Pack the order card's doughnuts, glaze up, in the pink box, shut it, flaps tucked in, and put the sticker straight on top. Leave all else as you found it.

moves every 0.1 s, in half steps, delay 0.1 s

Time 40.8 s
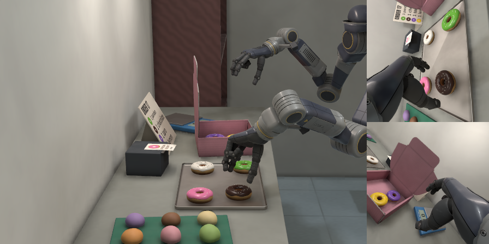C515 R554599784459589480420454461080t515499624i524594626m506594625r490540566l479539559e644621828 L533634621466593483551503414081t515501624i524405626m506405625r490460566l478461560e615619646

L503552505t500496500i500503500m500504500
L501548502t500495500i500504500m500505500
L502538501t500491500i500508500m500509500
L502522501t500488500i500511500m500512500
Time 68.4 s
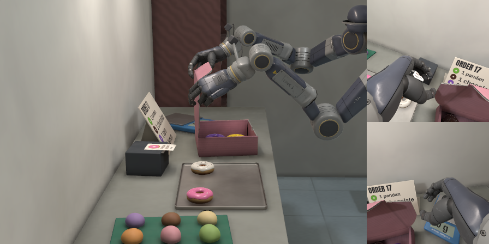C515 R508597785465572440412496548028t515525624i524568625m507569626r490540566l479539559e616593836 L509598694463571560585500553029t515475624i523432625m506432626r490460566l479461560e607617687

R490504493493500496500
R499500498
R502498499500500500500 L502498499
hold
hold
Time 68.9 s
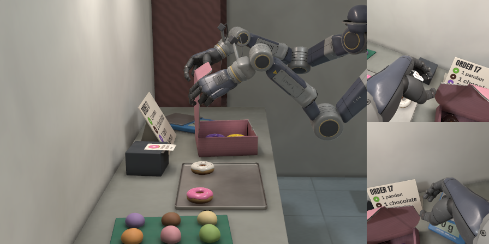C515 R507598785466571438412500548028t515525624i524568625m507569626r490540566l479539559e614593834 L509598694463571560585500553029t515475624i523432625m506432626r490460566l479461560e607616687

hold
hold
R503498497 L503498497
hold
R501500496
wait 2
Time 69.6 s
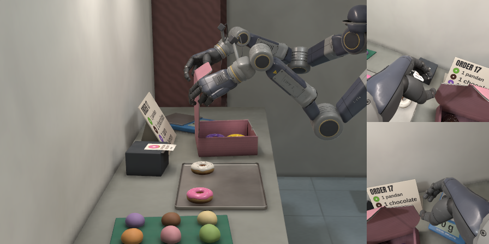C515 R507598784466571438412500548028t515525624i524568625m507569626r490540566l479539559e614593834 L509598694463571560585500553029t515475624i523432625m506432626r490460566l479461560e607616687

hold
R503496489 L502500507
R503496478 L501500517
R503498463 L501500532
R503498455 L500498540502498501500
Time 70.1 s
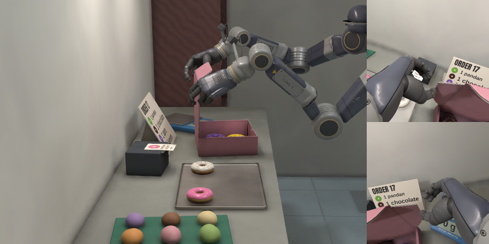C515 R507597781466571438412500548028t515525624i524568625m507569626r490540566l479539559e613593834 L509598696463571560585500553029t515475624i523432625m506432626r490460566l479461560e607617687

R504498459501498498500 L502498536
R503498470e487490494 L503500526
R503498482500500500500 L502500513
hold
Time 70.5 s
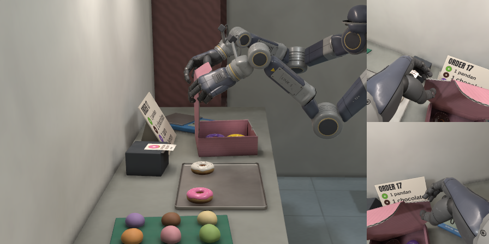C515 R507598773467571438412500547028t515525624i524568625m507569626r490540566l479539559e610592831 L509598704462570560585500553029t515475624i523432625m506432626r490460566l479461560e608617691

hold
Rt500503500i500496500m500495500 Lt500497501i500502501m500505500
Rt500504500i500495500m500494500 Lt500496501i500503501m500506500
Rt500504500 Lt500495500i500504500
Rt500504500i500495500m500494499 Lt500494500i500506500m500506500
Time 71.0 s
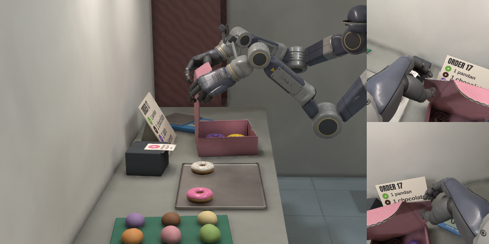C515 R507598773467571438412500547020t515529624i524564625m507563626r490540566l479539559e610592831 L509598704462570560585500553021t515472625i523434626m506437626r490460566l479461560e608617691

Rt500504500i500495500m500494500 Lt500494500i500506500m500506500
Ri500495500 Li500505500m500506500
Rt500504500i500495500m500495500 Lt500495500i500506500m500506500
Rt500504500i500495500m500494500 Lt500494500i500506500m500506500
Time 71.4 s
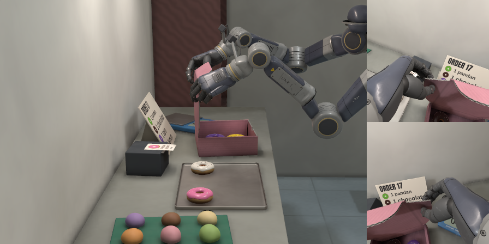C515 R507598773467571438412500547011t515532624i524559625m507558626r490540566l479539559e610592831 L509598704462570560585500553010t515466625i523440626m506443626r490460566l479461560e608617691

Rt500504500i500495500m500496499 Lt500499500i500506500m500501500
Rt500504500i500494500m500500499 Li500507499
Rt500503499i500498499m499497498 Lt500492497i500503498m500505497
Rt501510497i499496498m499492497r500500498l500500499 Lt501484495i499505498m499510496r500500498l500500498
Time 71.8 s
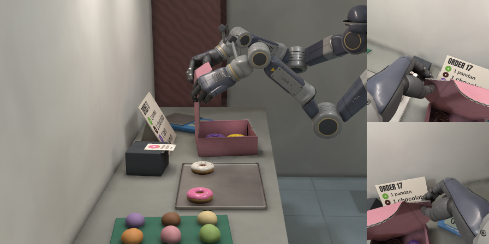C515 R507597773467571438412500547003t515536624i524552626m507557626r490540566l479539559e610592831 L509598704462570560585500553004t515465625i523449625m506444626r490460566l479461560e608617691

Rt502516493i498494496m499488495r500500497l501500497 Lt502477492i498506497m499513494r500500497
Rt502516494 Lt503478491i498506497m499513493l500500497
Rt502517493i499495497m499489494r500500497 Li498507497m499514493r500500497
R504498499498506499500t502517493i499495498m499488494r500500497l500500498 L505498497502494499500t503480492r500500497l501500497
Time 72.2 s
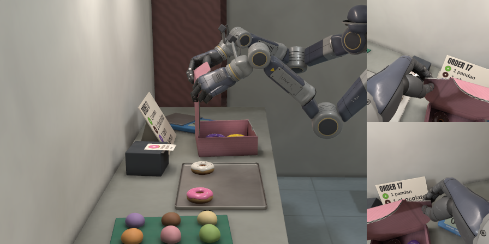C515 R507598773467571438412500547000t515538623i523550623m507554625r490540563l479539556e610592831 L509598704462570560585500553000t515461624i522449624m507445626r490460563l479461557e608617691

R507498498495512496500i499494498l500500498 L507498496505488497500
R514498496492520493500r500500497l500500498 L513500498509480497500r500500497l500499498
R516498494488528492500r500501497l500501498 L516500501512472493500r500500497l500500498
R519498493486534492500 L518500503515466492500
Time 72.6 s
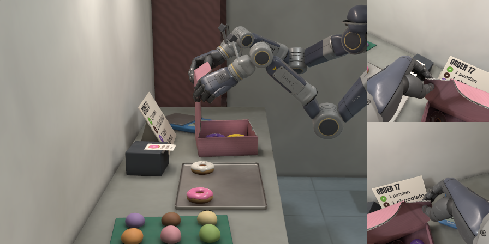C515 R509598773461569439420507559000t515538623i523549624m508555626r490540559l479540554e610593830 L511598704456568559576494564000t514462624i522450624m506445626r491460560l479460554e610618693

R519500493486534492500t503518493r500501498l500501498 L517500505515466492500t504479492r499499498l500499498
R518500489486532492500e486502485 L519500508515468492500
R519498487486530492500i499496498m496486493r500501498l500501498e484498485 L518500510515468492500
R520498483488528492500e482498482 L519500514515472492500t507480492i500504498m499516492r500499499l500499499
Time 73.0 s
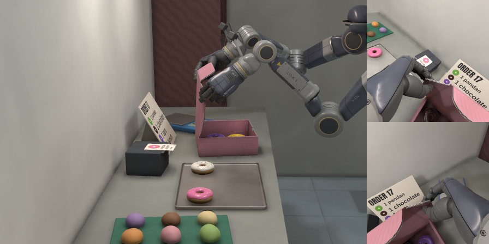C515 R512598773450565443438519576000t512539623i523549623m508557626r490541557l478541552e608594828 L514598705445565553557482580000t512461624i522451624m506443627r490460558l479459552e612617698

R522500477490526493500t507516494m497483491e481500480 L519500520512476493500
R521500473490522493500t509516494i499498499r499501499e479500479 L518500522511478493500m498518491r500499499l500499499
R519500470490518493500 L517498528510480495500
R515500465491514495500 L514498531509484497500t506482493i498506497r500499499
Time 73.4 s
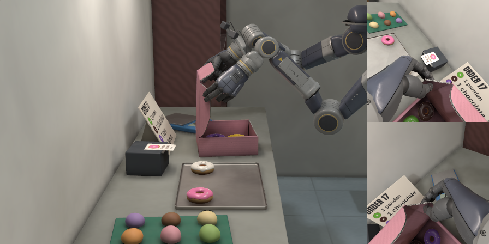C515 R515598770443564448454527584000t513540623i523550624m508555625r490542556l478542551e604594824 L517598708439563548540473587000t514460624i523450624m510445626r490459557l478458551e613616703

R513500464493512496500t507515494i498495498m497485493r500501500 L511498533507488496500
R511498464495510496500 L509496534507492498500
R507498462496506499500 L506496535504494499500t505480492m496513493r500499499
R505498462496504499500t505517493i499492497m497488494 L502498534504496499500
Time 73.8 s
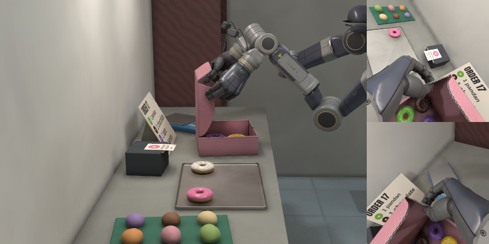C515 R517598765439563452463531588000t515538623i522552624m508554625r490543556l478542551e600594819 L518598712435563544531469590000t516461624i523448624m509446625r490458556l478458551e614615706

R503500461 L502498536505500497500
R503502463497496497500 L502500536t504481493i498510496m497514493
R504502468t502516494i498490496m500487494 L501500532504506499500t503482493i498510496m498515493
R502504471496494499500e495496494 Lt501480492m499515494
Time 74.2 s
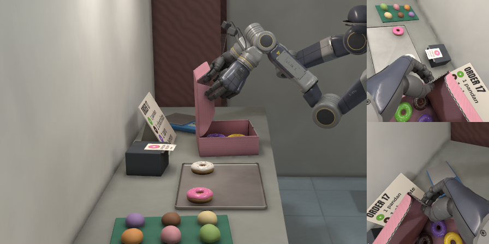C515 R517597763438564454467532589003t519538623i524555626m505556626r490543556l478542551e598593817 L518598715434563541527468591002t517461624i524445625m504443626r490457556l478458551e613613708

Rt499516494i497488495
hold
L500502521
Rt497512496i497491497m498489495 Lt500485495i498509497m500513494
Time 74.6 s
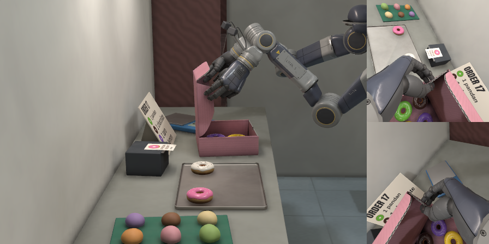C515 R517597762437564455468532589003t520538623i525555626m508557626r490543556l478542551e598592817 L518597715434563541526468591003t517460624i524444626m506442628r490457556l478458551e613613708

R503502476496490501500t499504499i499497499m499496499 Lt500495498i499503499m500505498
R502502480t500499500i500501500m500501500 L499502516t500501500i500499500m500499500
R503502489t500498500i500502500m501502500 L500502508t500502500i500499500m499498500
R502504499t500497499i500502499m501503499 L501504496t500503500i500498500m499498500
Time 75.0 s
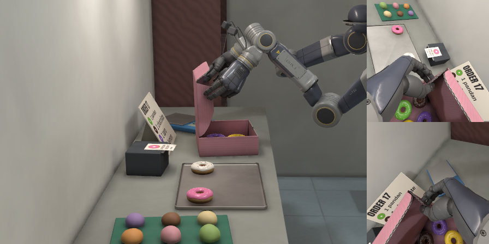C515 R517597762438563453466533588008t520536624i525559626m508559627r490543556l478542551e598593817 L519597716435562543528467590008t517463624i525441626m506440628r490457556l478458551e613613708

R502504509t500496499i500502499m500503499 L500504485t500503499i500497499m499496499
R502502515t498487500i501512499m500514498r500499502l500499504 L501502482t499513500i500489499m500487498r500500503l501502502
R502500515500496500500t497484501i499520499m499520498r500498506l500499503 L502500480500504500500t498518500i501482498m500481496r500501503l500501503
R506500516502496501500t496488501i498517499m498519498r500499504l501498506 L506500481498504501500t498515501i499486500m500482497r500502507l501502506
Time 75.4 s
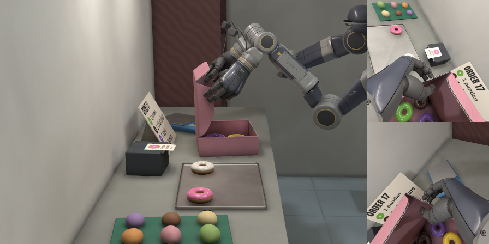C515 R517598764439563451464533587023t519528623i526565625m508567625r490542557l478541553e600594819 L519598713436562544530467590022t517470624i525434625m506432627r490458557l479459552e613614707

R513498519507490504500t497493501i498507500m497512499r500499503l500499503 L515498479493510502500i499493500m500490497r500501504l500501503
R523498520511482505500i499499501m499500501r500500502l500500503 L525498478490516505500m500501500l501502503
R531498522513478506500t499499500m500495501l500500502e536506540 L532498476488522507500i499501500m501506501r500500502l500501503
R533498523516474509500m501494501r500500502 L535498475483526507500
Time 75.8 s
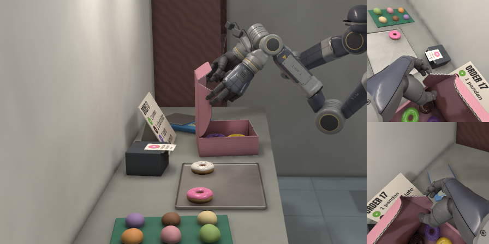C515 R521598769443564448453526584044t516518625i524576626m506579625r490541562l478540557e606596826 L523598709439564547541474588044t515481625i524424625m506421624r490459562l479461557e616619703

R527500523518472510500i500499500m500496500r500500502 L528502475481528507500
R516504522518472510500r500500502l501500501 L518504476483530507500r500500502
R507506519518470510500r500500502l501500501 L507506477483530509500
R501510517519470508500e537500528 L501510477481530509500
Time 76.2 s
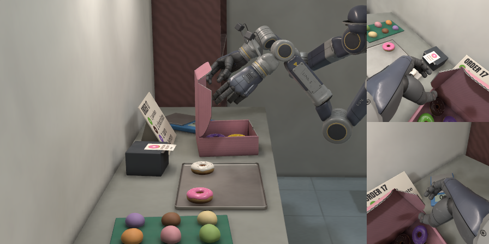C515 R525599774449567446436512576042t515518624i524575626m506576625r490541564l478539559e614598832 L527599704445567551558487580042t515481625i523424625m507424625r490459564l478461559e619623698

R497510518518470510500 L500510479481530509500r500501501
R496508520520470510500r500499501 L498508479481530509500
R499508518520470510500 L498508479481530509500
R497506518520468510500 L498510479481532509500
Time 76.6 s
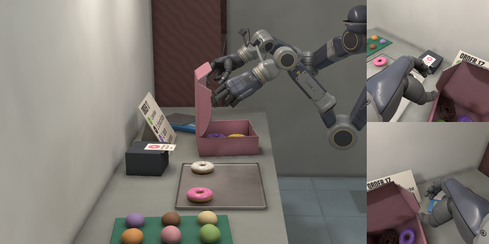C515 R524601779458572445418496558042t515518624i524575626m506576625r490540566l479539559e623598838 L527601700454572552577505563042t515482625i523424625m507424625r490460566l478461559e621627690

R497508518518468510500 L498510479481532509500
R497508516518470510500e521484519 L498510479481530509500
R493508510520470510500 L494508486481530509500
R488508505520470510500 L490508493481530509500
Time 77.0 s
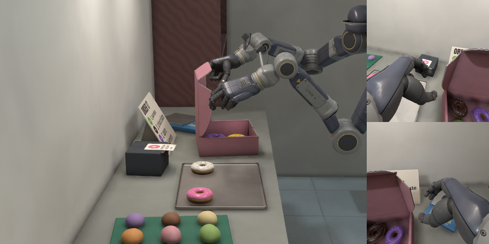C515 R523603782464576446409484538042t515518624i524575626m506576625r490540566l479539559e628596841 L526604696460576551588516544042t515481625i523424625m507424625r490460566l478461559e621629686

R482508497520468510500 L482508499481530509500
R478508489520468510500 L478508504481532509500
R477508487520470510500 L477508508481532509500
R477508487520470510500 L476508510483530509500
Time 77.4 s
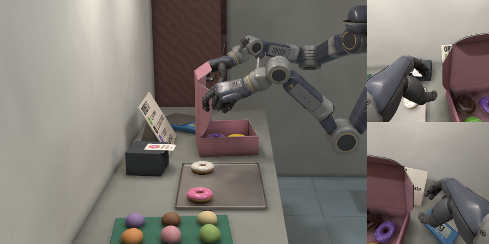C515 R518606781471582451404472509042t515518624i524575626m506576625r490540566l479539559e625591842 L521606697468582547595528515042t515481625i523424625m507424625r490460566l478461559e618627681

R477506485520468510500 L476506510481530509500
R479506487518468510500 L477508508481530509500
R479508487517468512500 L477508508481532509500
R477508487519470512500e467496479 L477508508481530509500
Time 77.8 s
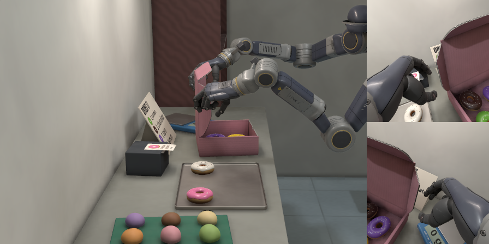C515 R513608779476587456408466482042t515518624i524575626m506576625r490540566l479539559e619590839 L516609699473587542593534488042t515481625i523424625m507424625r490460566l478461559e612623678

R477508485520470510500 L477506508483528509500
R481506488518472510500 L481506507484528510500
R488504490512480508500 L486504504488520507500
R494502494509488505500 L493502502493512504500
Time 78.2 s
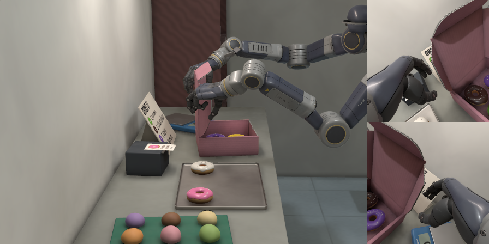C515 R508610776478590463416463460042t515518624i524575626m506576625r490540566l479539559e612589835 L511610700476590536587537466042t515481625i523424625m507424625r490460566l478461559e608619676

L499500502
hold
L502498501500500500500
hold
R503498497 L502498501
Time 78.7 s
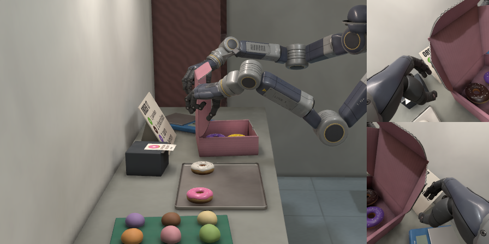C515 R508610776478591464417463458042t515518624i524575626m506576625r490540566l479539559e611589834 L510610701476590535585537464042t515481625i523424625m507424625r490460566l478461559e607618676

R503500489 L503500509
R505502476 L504502522
R506504460 L503504539498500499500
R508504452e488496492 L504504547
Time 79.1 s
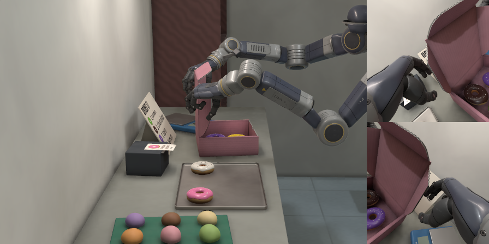C515 R508611773478591464417464458042t515518624i524575626m506576625r490540566l479539559e610589833 L510611704476591535585537463042t515481625i523424625m507424625r490460566l478461559e607619678

R513504452e490496493 L508504548
R515504457e494500494 L513504541
R523512467e502502501 L520510529
R532518478 L530518518
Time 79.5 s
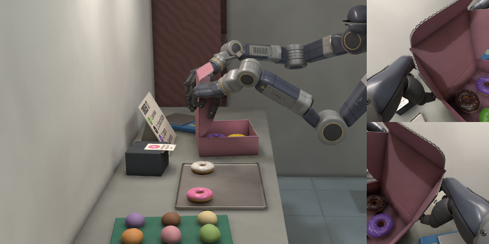C515 R511612764478591464417463458044t513517624i524575626m506576625r490540566l479539559e610589833 L512612714476591534586536463044t513484625i523424625m507424625r490460566l478461559e609620681

R535526488 L535526509t503498499
R536534492t503501500 L536534507t503499500i501501501
R532540497 L530540503t504500500
R527540500 L527540500
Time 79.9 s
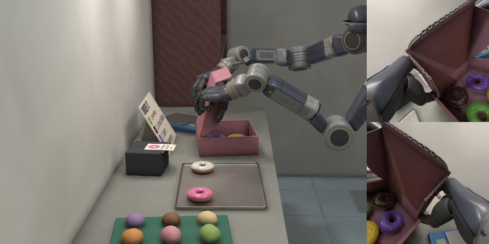C515 R517618762478591464417463458042t513519624i524575626m506576625r490540566l479539559e615593835 L519618716476591534585537463042t513481624i524424626m507424625r490460566l478461559e617626681

R521538500t503500501 L521540498t504500500
R515536500t503500501 L515540498t504500500
R508528502t503500501 L509538497i499500499
R505516504t503497500i500502499m500503500e504504501 L505532497
